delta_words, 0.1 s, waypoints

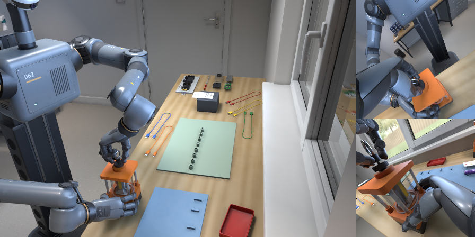R -220 735 760, 10 50 86, 99 1 -12, 89, tips 17 -10 123, 28 92 124, 6 99 125, -17 99 122. L -214 591 789, 1 100 0, 97 -1 -23, 20, tips 16 -28 124, 25 -65 125, 6 -65 125, -13 -40 66. Base. Camera 797, -2 49 87, 100 3 0

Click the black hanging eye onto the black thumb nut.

R down 1 tipaway 0 close 15t500529504i504488500m496485500r494495501 L right 1 up 16 near 1 tipaway 1 close 1t500500500i500500500m500500500r500500500 B500500500
